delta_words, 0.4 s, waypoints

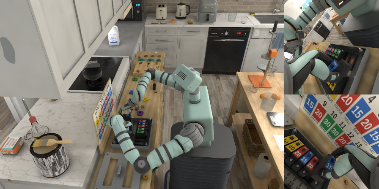R -160 1039 1181, 0 100 0, -99 0 12, 43, tips 13 12 104, 18 67 105, 4 67 105. L -129 1032 1007, 0 100 0, -49 0 -87, 20, tips 13 -23 104, 18 -55 105, 3 -55 105. Base. Camera 2012, -2 58 81, 100 4 0

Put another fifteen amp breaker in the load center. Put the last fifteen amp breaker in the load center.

R left 1 down 14 near 1 tipaway 0 close 15t501521496i500487498m500491498 L right 0 close 15t502481494i499512496m500506498 B500500500
